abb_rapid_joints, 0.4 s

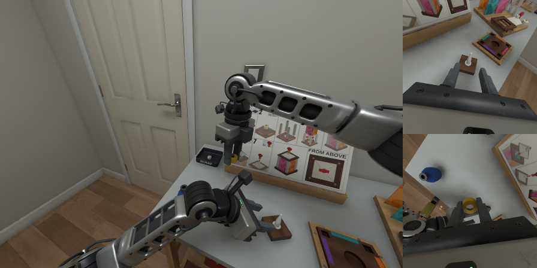R joints 98 13 -82 78 -85 101 -163, 476 -22 201, 0 0 -100, 75 -66 1, 30. L joints 29 12 -50 118 -141 67 -3, 378 -113 87, 30 -78 -55, -93 -36 0, 44. Torso joints 333. Base. Camera 130 15 456, 88 15 -46, 17 -99 0
T_ROB_R: MoveAbsJ [98.1,13.1,-82.0,77.8,-84.5,101.4,-162.9], vmax, fine, tool0;
T_ROB_R: g_MoveTo 30.4;
T_ROB_L: MoveAbsJ [28.9,12.3,-49.9,118.3,-140.8,67.3,-3.0], vmax, fine, tool0;
T_ROB_L: g_MoveTo 44.5;
Set_torso [333.4];
Set_base [0.0,0.0,0.0];

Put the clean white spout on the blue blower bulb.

T_ROB_R: g_MoveTo 0.0;
T_ROB_L: MoveAbsJ [29.4,6.3,-53.4,106.9,-144.0,60.9,-5.7], vmax, fine, tool0;
Set_base [-0.1,0.0,0.0];
